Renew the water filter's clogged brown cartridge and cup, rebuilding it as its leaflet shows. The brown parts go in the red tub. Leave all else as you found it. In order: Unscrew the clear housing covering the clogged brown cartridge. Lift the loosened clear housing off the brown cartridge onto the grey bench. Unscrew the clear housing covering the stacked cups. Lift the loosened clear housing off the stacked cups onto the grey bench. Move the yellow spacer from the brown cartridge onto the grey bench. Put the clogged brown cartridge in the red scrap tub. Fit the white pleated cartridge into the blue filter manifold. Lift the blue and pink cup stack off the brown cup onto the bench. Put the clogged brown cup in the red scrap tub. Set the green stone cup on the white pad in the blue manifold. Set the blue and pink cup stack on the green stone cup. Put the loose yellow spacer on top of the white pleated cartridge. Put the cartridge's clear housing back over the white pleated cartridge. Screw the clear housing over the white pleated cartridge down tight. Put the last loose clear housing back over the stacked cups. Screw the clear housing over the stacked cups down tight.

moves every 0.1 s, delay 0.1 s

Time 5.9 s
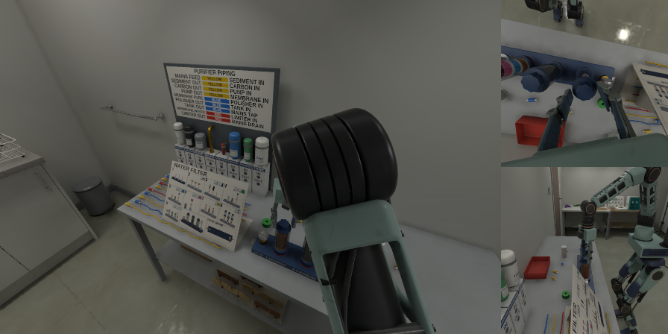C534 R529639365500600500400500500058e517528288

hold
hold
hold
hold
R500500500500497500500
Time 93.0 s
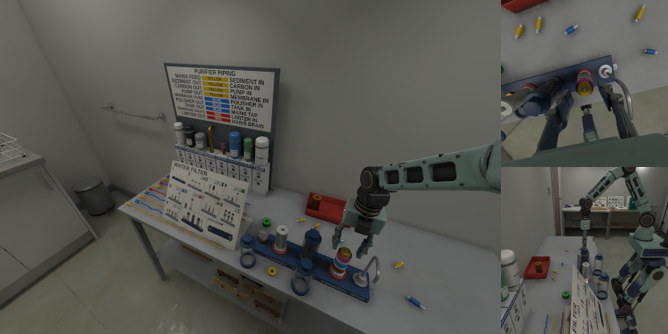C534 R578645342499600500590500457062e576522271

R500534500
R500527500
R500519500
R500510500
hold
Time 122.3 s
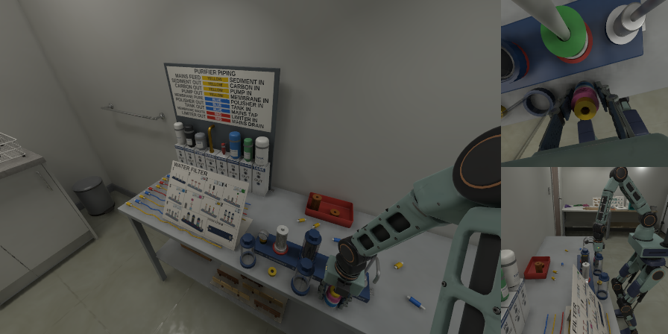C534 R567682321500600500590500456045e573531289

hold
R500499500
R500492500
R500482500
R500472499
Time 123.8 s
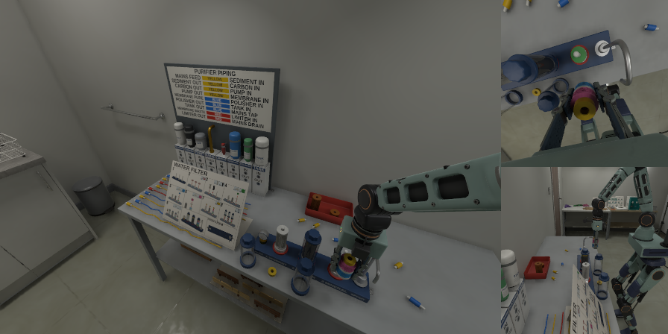C534 R570642327500600500590500456043e565514261

R516495530e519512516
R512497521
R508498514
R504499508
R502499504
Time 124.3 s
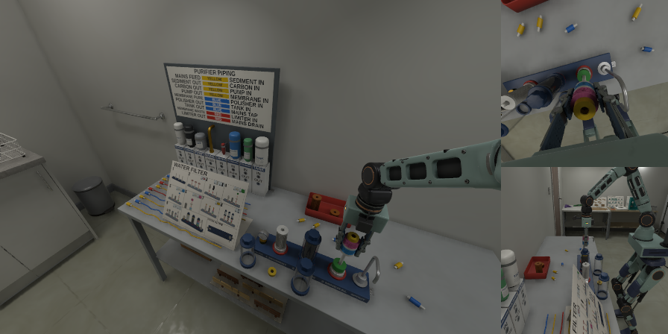C534 R577639341500600499590500457043e573520268

hold
hold
hold
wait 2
R500504500
R500509501
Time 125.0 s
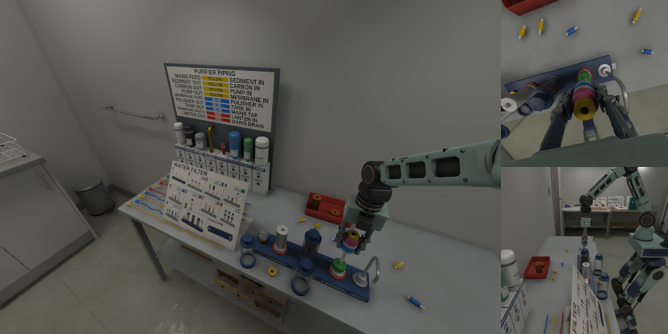C534 R578639342500600500590500457043e574520269

R500509501
R500506500
R500504500
R500504500
R500503500
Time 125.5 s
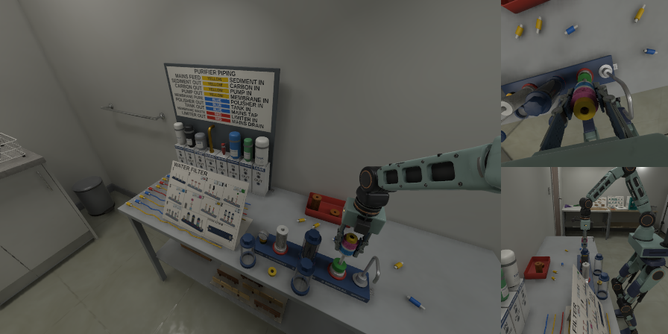C534 R578643342500600500590500457043e575521271

hold
hold
hold
R500509500
R500520500
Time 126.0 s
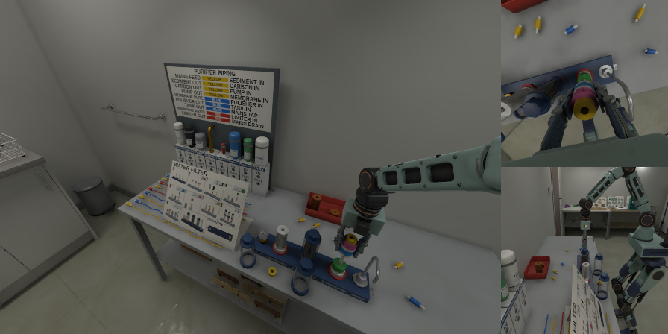C534 R578644342500600500590500457043e575521271

R500528500
R500529500
R500525500
R500520500
R499514500
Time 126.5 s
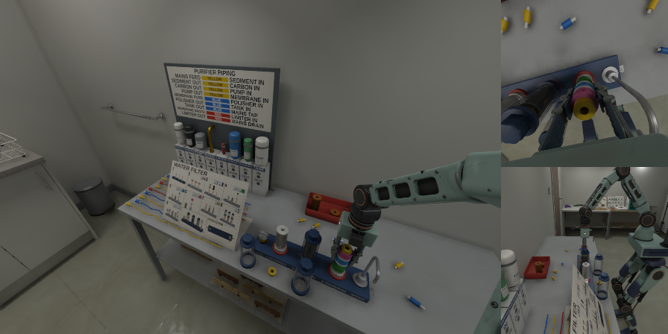C534 R578658342499600500590500456043e579527278

R500510500
hold
R499501500
hold
hold
R500501500500500500515
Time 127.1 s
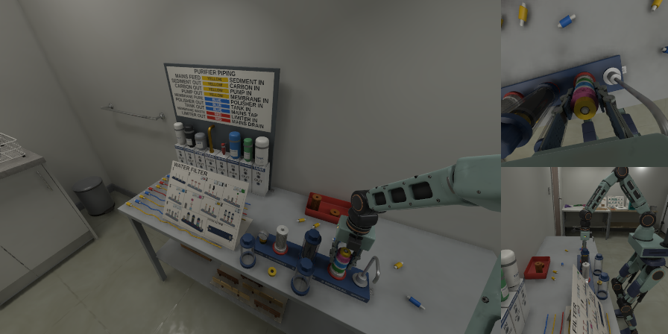C534 R578662342500600500590500456043e580529280

hold
hold
R500500500
hold
hold
R500493500
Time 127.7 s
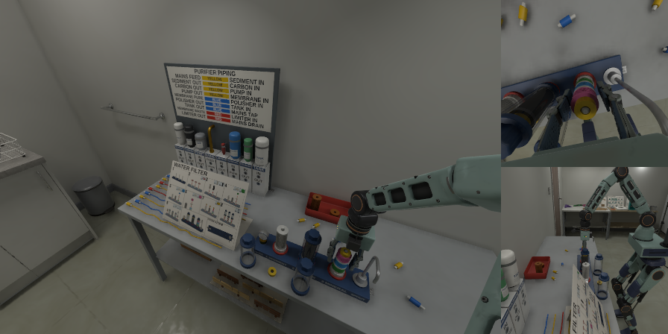C534 R578662342500600500590500456058e580529281

R500481500
R500467500
R500455500e491484476
R498448500
R496446500
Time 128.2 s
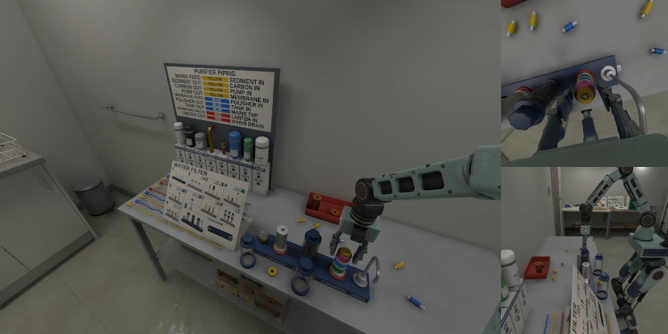C534 R578648342500600500590500457058e576523273

R484457501499500501496
R465474502
R451489502
R445497502
R446500503500500500500
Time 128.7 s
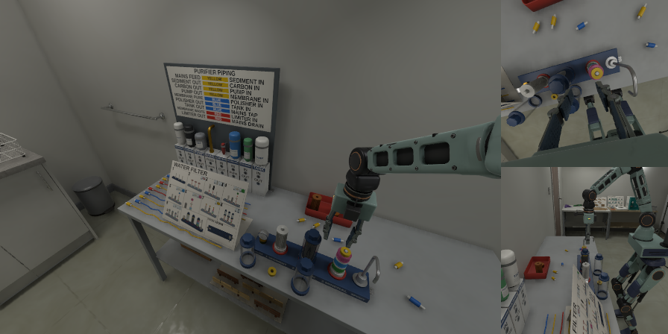C534 R564629342500600500590500457054e566516266

R446500503
R445500502e490500510
R445500502e491502512
R448505503
R451512502
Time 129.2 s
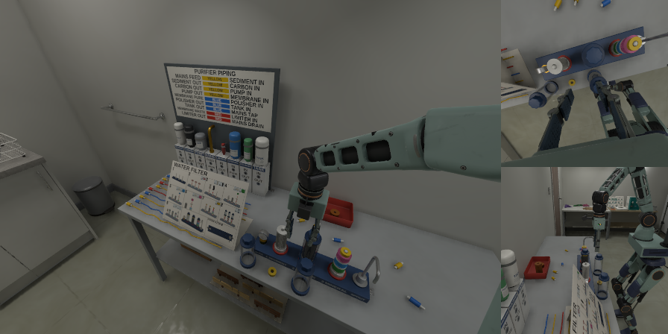C534 R535629344500600500590500456054e558516271

R464525502
R482541501
R495552500
R500555500
R501554500
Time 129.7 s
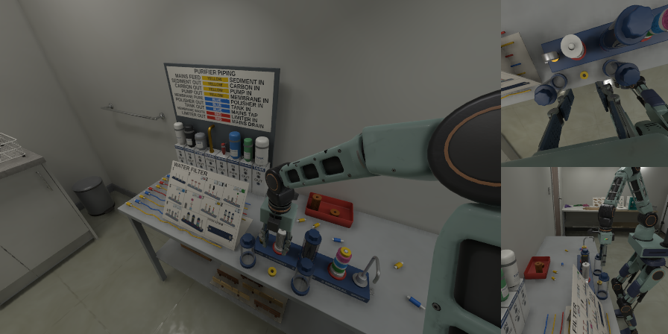C534 R519646344500600499590499456054e555523285

R501553500e500524530
R501546500
R501533500
R500519500
R500509500
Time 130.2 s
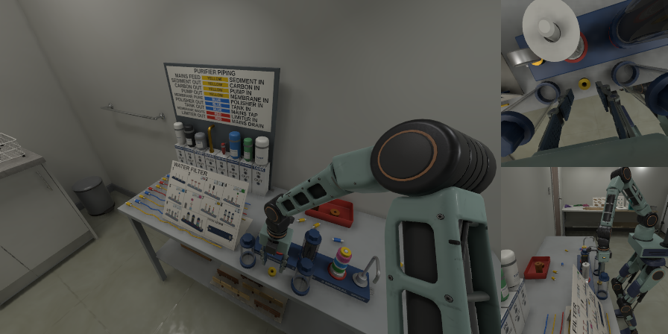C534 R519672344500600499590500456054e553534300

R501503500
hold
hold
hold
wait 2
R500508501
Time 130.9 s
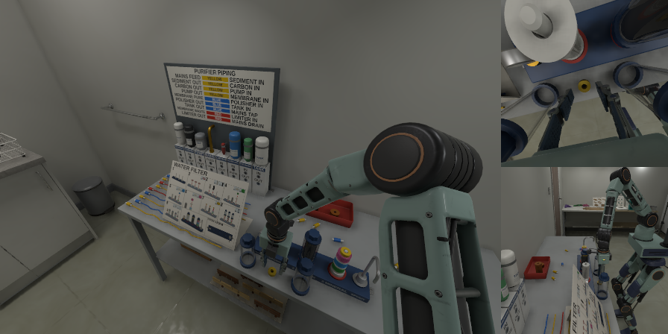C534 R519674344500600500590500456054e553535301

R499517501
R499519501
R500515500
R500509500
hold
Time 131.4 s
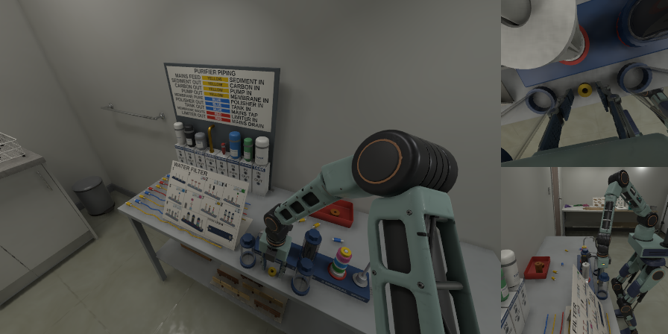C534 R519681344500600500590500456054e551539305

R500500500
R500499499500500500462
hold
R500500500
hold
